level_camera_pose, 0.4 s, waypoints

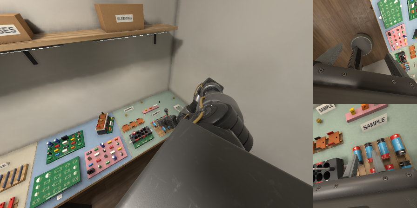R 29 731 549, -40 72 57, 86 9 50, 35. L -470 248 -84, 0 100 0, 14 0 99, 110. Base. Head -52 44. Camera 807, 0 69 72, 100 0 0
R507683387460572557586509550035 L382562229500600500514500599110 B500500500 E500500

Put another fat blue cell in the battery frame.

R509684388462571559584500554035
